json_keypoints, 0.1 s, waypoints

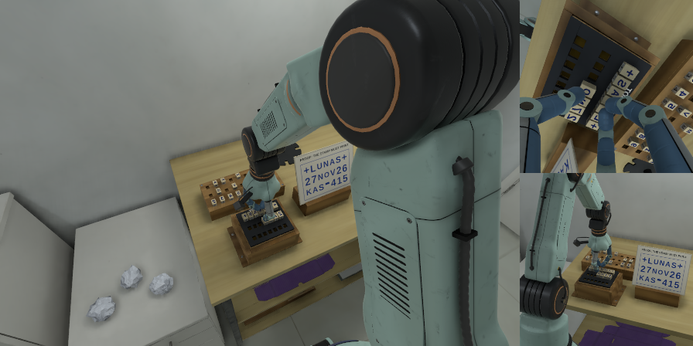R 423 7 125, 5 0 -100, 100 0 5, 18, tips 0 -36 146, 7 3 146, -7 3 146. Base. Camera 45 177 705, 63 -28 -73, -41 -91 0
{"arm": {"points": [417.2, 6.7, 244.8, 403.8, 7.1, 124.0, 441.7, 7.2, 125.8], "thumb": [0.0, -35.7, 146.1], "index": [6.9, 3.2, 146.1], "middle": [-6.9, 3.3, 146.0]}, "base": [0.0, 0.0, 0.000]}

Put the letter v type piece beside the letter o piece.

{"arm": {"points": [518.1, 23.0, 246.9, 504.8, 23.8, 126.3, 540.6, 23.8, 127.7], "thumb": [0.0, -35.2, 146.3], "index": [5.5, 3.0, 145.4], "middle": [-5.9, 3.1, 145.5]}, "base": [-0.2, -0.4, 0.000]}
